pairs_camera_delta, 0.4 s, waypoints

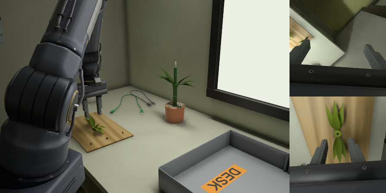R -195 63 911, 2 94 34, -82 21 -54, 40. L -534 -189 806, 2 94 33, -97 -6 23, 110. Base. Camera 1110, -2 -94 -34

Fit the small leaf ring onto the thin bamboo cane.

R: position x=+2 y=+50 z=+18 rotation rx=-0.3 ry=-0.5 rz=-0.2 | base forward=+0 left=+0 turn_left=+0.0
